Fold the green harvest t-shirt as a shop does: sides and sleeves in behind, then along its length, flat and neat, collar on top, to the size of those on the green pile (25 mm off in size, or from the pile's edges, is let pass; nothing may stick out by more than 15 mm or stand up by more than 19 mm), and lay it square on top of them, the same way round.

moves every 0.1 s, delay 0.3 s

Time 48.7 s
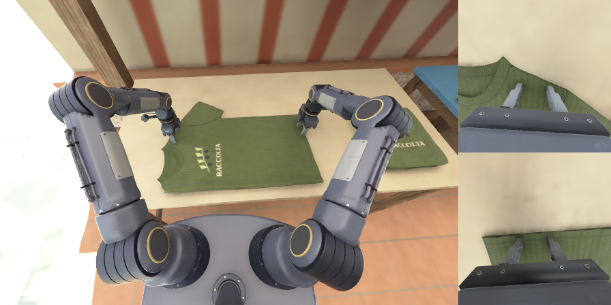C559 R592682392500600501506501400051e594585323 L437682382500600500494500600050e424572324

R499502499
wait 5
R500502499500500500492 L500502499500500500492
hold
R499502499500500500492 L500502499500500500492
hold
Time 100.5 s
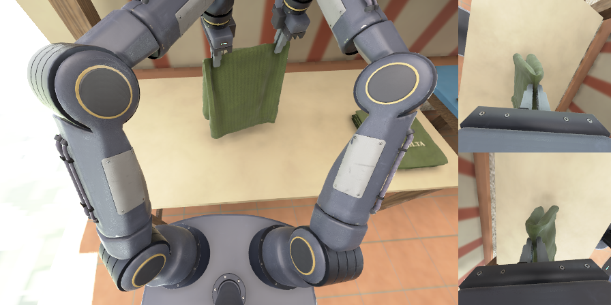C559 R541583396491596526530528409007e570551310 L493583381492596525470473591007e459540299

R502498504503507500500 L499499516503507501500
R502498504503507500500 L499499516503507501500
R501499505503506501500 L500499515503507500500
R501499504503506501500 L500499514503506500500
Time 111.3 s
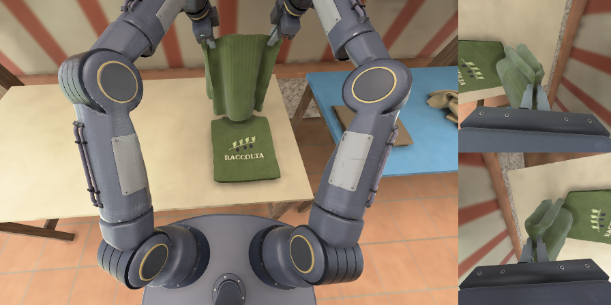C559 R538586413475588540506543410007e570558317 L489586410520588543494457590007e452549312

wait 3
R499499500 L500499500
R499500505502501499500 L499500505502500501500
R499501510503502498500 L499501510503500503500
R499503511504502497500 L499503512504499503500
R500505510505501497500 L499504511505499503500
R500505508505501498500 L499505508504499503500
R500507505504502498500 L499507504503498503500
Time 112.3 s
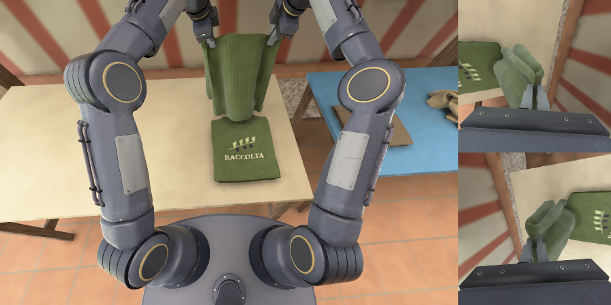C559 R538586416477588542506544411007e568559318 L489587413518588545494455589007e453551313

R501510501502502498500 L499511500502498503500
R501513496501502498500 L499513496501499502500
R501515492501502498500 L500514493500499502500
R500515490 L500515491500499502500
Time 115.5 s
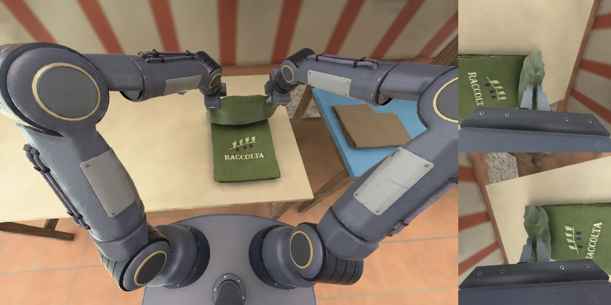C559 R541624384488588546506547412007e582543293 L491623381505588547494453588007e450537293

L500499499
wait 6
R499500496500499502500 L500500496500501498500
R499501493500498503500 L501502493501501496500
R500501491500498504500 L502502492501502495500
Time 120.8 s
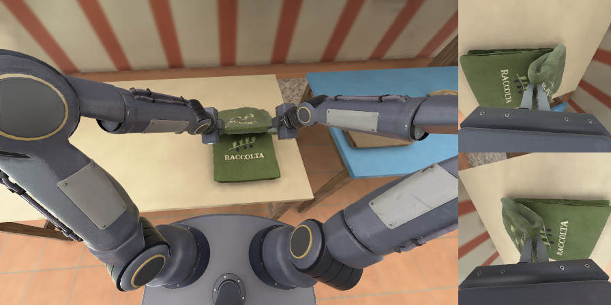C559 R542638359472585544506547412007e589540280 L493638356521586547494453588007e449532283

R501507487500502497500 L500507487500499503500
R501508486500502496500 L500508486500499503500
R501508485499502496500 L500509485499498504500
R501509484499502497500 L500510484499498504500
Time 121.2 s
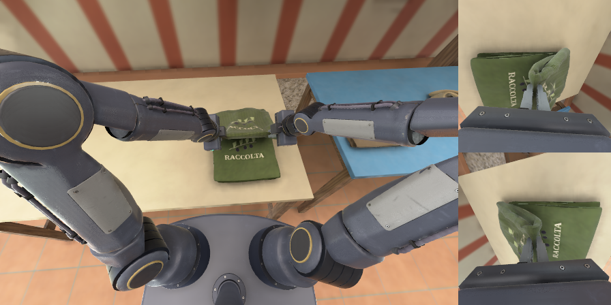C559 R542641355477587544506547412007e586538279 L493641351516587547493454588007e452532282

R501510484500502497500 L500510484499499503500
R501510485500501497500 L500510485499499503500
R501510485500501497500e494498502 L499510485499499503500
R501510485500502497500e493499503 L500511485500499503500
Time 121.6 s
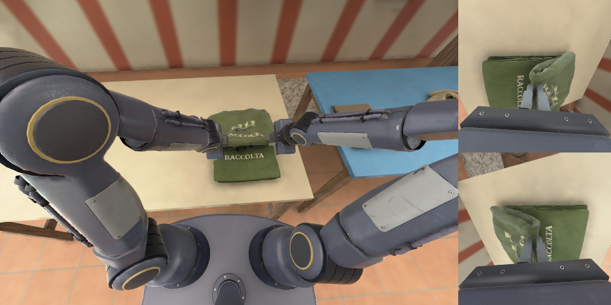C559 R543646348483588544506545411007e580536278 L494646344510588546493454589007e462531278

R501510485500502498500e490498503 L500511485500499502500
R501510486499501498500 L500510486499499502500
R500510488499501498500 L500510487499499502500
R500510489500502498500 L500509489
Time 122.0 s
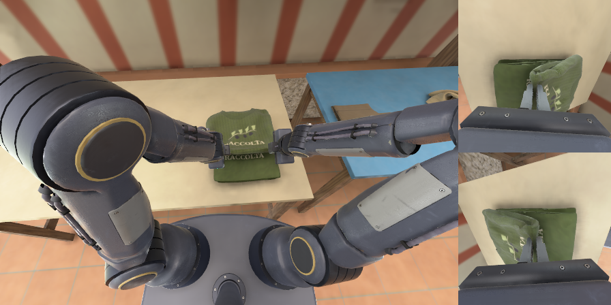C559 R543650343487589544507545411007e578535279 L494650339506589546494455589007e469532276

R501508489 L500508490500499501500
R501507490500501499500 L499507490499499502500
R500506492 L499506492
R499503496 L500503495
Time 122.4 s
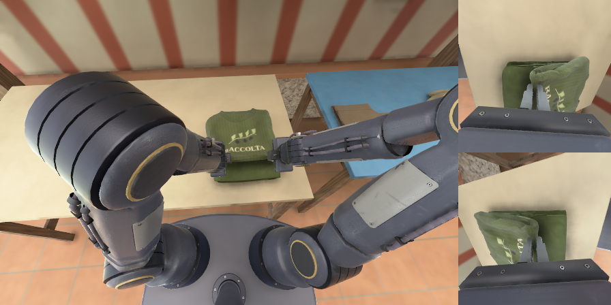C559 R544655338491589544506544411007e575535281 L494655334503589545493455589007e478533273

hold
hold
L499500499
hold
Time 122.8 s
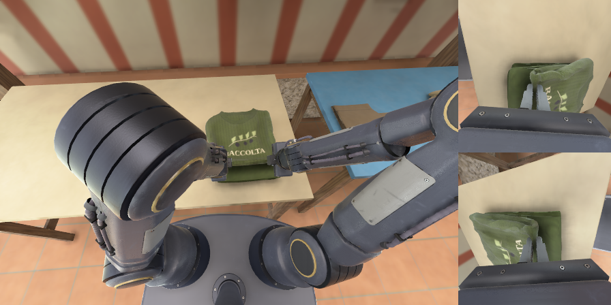C559 R544657335491590544506544410007e575536283 L494657332502590544493456590007e483535271

hold
R500496502500500499500 L499496503
R500492506 L499492507
R498489509 L498489509
R498489509 L498488509
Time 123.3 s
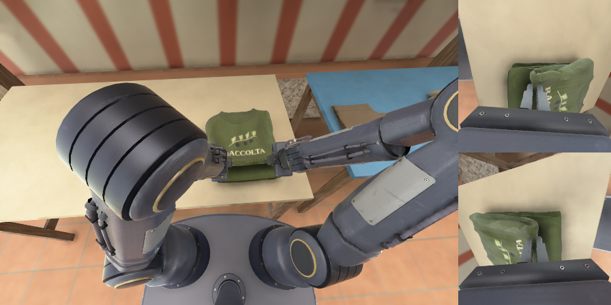C559 R544657335491590544506544410007e575536283 L494657332502590544493456590007e483535271

R499488510 L498488510
R499487511 L499487511
R499486513 L499487512
R499485513 L499486513
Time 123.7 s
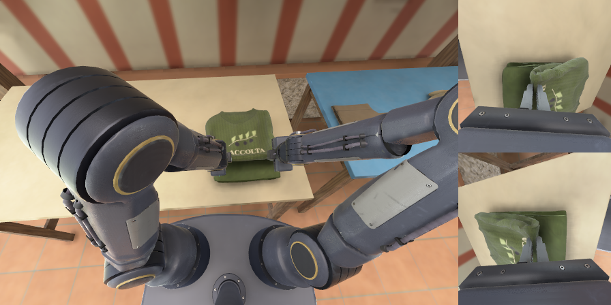C559 R544653340492590543507544410007e575534280 L494653336502590544493456590007e473532275

R499485512 L499485513
R499485513 L498484513
R498484515 L498483515
R498483515 L499484515
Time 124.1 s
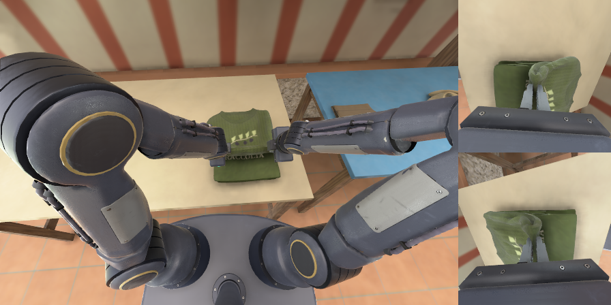C559 R543647345492590543507544410007e577534278 L493647342502590544493456590007e464531278

R499482516 L499483516
R499481516 L499482516
R498481517 L499481516
R498481517 L498482516
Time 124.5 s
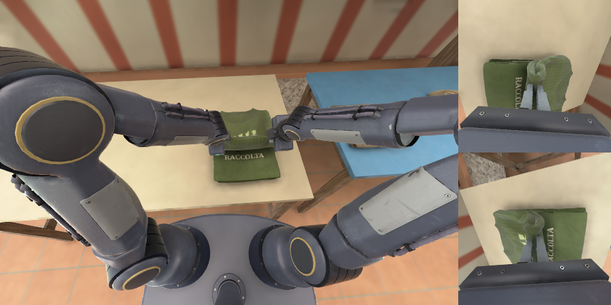C559 R543640352492590543507544410007e579535277 L493640349502590544493456590007e458531280

R498481517 L498481517
R499481517 L498480517501501500500
R499480518 L498480517
R499480518 L499481517
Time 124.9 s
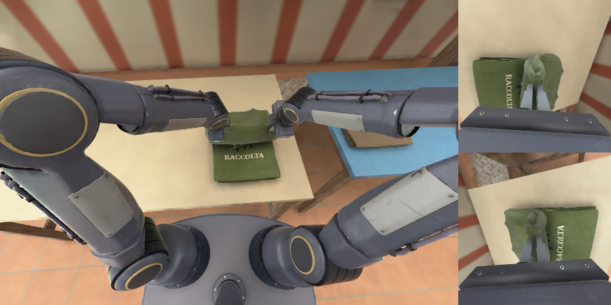C559 R542633359492590543507544410007e579535278 L492633355502590544493456590007e454531281

R498479518 L499480518
R498479517 L498479518
R498479517 L498478517
R498478517501500501500 L499478517501500499500
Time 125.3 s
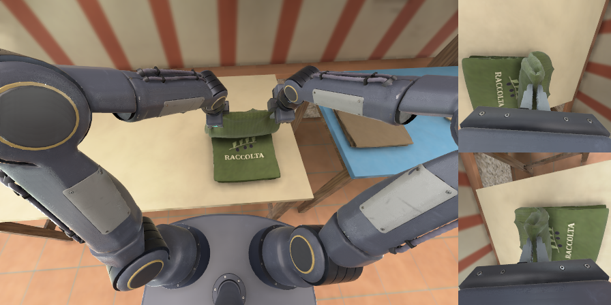C559 R542623368492590543507544410007e579536281 L492623364502590544494456589007e451532283

R498477518 L499477518
R499477517 L499478517
R498478517501500501500 L498478517
R498478517 L498478517501501499500
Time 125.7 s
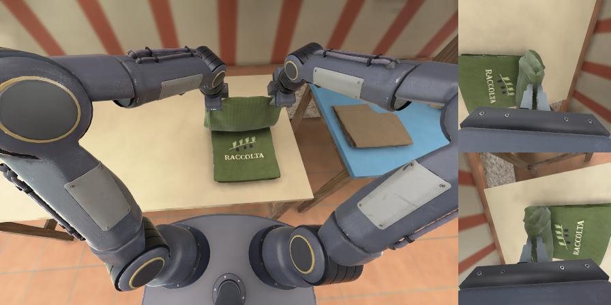C559 R541615375491590543507544410007e579537283 L491615372502589545493456589007e451533284

R499479517 L499479516
R498479517501500501500 L498479517
R498480517502499501500 L499480517502500499500
R499481517 L499481517502501499500
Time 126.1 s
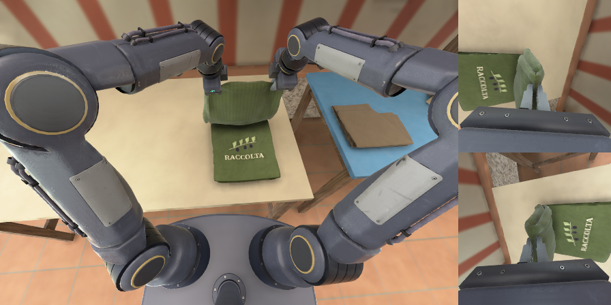C559 R541606383491589544506544411007e578538287 L491606379503589545494455589007e450534287

R499482517501500501500 L499482516501501499500
R498484517501500502500 L499484516501501499500
R498485516 L498486517502501499500
R498486516502499502500 L499486516502501499500
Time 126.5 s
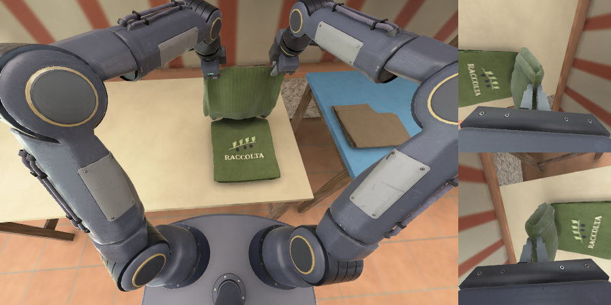C559 R540597392489589545507546411007e576541294 L491596388505588546494454589007e452536292

R497487516502499503500 L499487516502501498500
R498489516502498504500 L499489516502502496500
R498490515502497505500 L499490516503503495500
R498491515502497506500 L499490515504504494500
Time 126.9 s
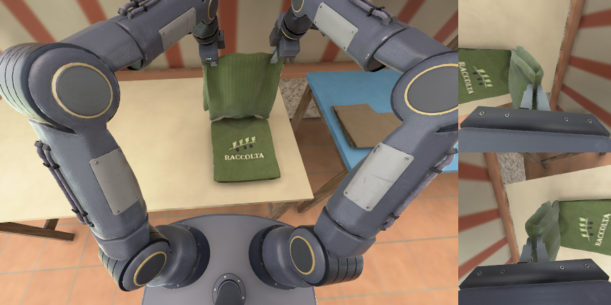C559 R540591399486588546507547412007e574543298 L490591395507588548494453588007e453538296

R498491515503496508500 L500491514504504493500
R497492514503496508500 L500492514503504492500
R497493513502496508500 L501493513503505492500
R497493512502496508500 L500493512504505493500
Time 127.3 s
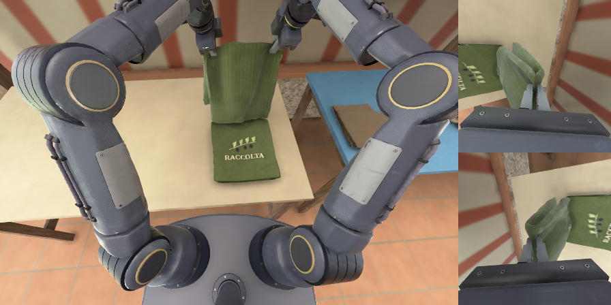C559 R539587407477585547507550413007e575548305 L490586403517585551494450586007e450541301

R498494511503496507500 L500493511504504494500
R499494509503496506500 L500494509503504494500
R499496505 L500496505
L499499501
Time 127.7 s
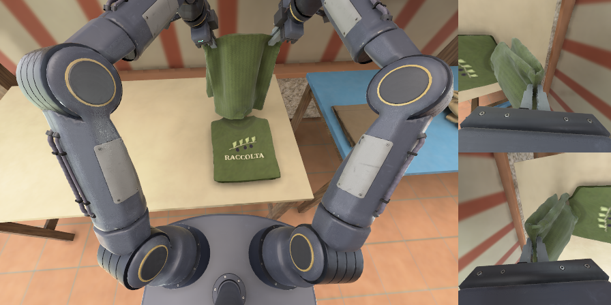C559 R538584413464580548506553415007e576553310 L490584409529580553494447584007e447543304

hold
hold
hold
hold
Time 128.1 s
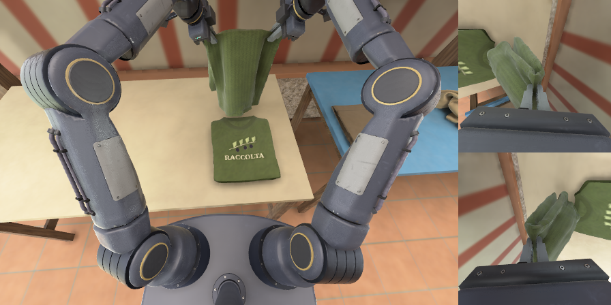C559 R537583415459578548506555416007e576554311 L490583412534578553494445584007e446545306

hold
hold
hold
hold
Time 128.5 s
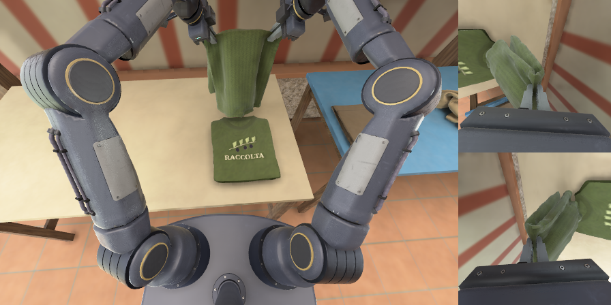C559 R538583415459578548506555416007e576554311 L490583412534578553494445583007e446545306

hold
hold
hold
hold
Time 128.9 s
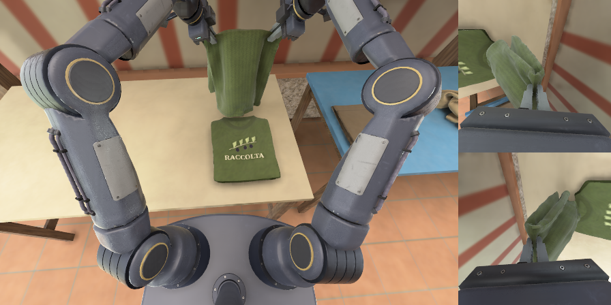C559 R538583415459578548506555416007e576554311 L490583412534578553494445584007e446545306

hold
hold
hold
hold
